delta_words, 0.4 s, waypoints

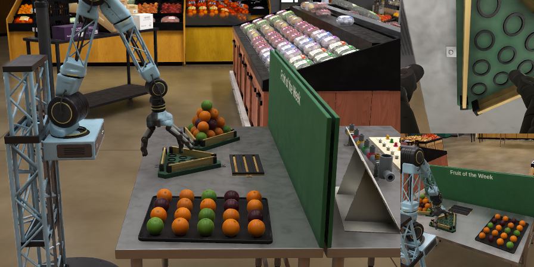R -165 764 2342, 8 100 0, 100 -8 -1, 133, tips 0 -80 177, 30 125 157, 0 77 178, -30 124 157. Base. Camera 845, 0 28 96, 100 1 0

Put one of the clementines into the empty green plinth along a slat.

R right 6 up 13 near 70 ccw 6 close 25t500510499i500500500m500483500r500500500 B500500500
